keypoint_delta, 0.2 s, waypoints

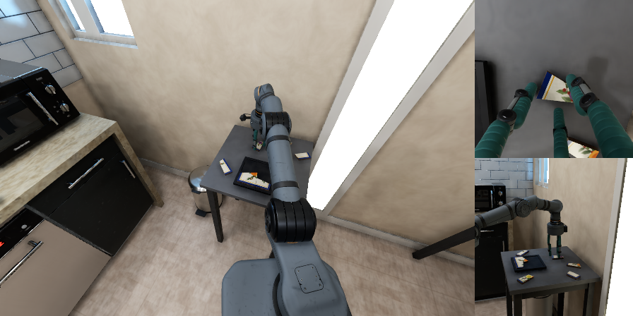R 111 695 736, 0 100 6, -47 -5 88, 52. Base. Camera 1549, 0 74 67, 100 0 0

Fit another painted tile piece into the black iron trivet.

R500511500500501502500499502 B500500500
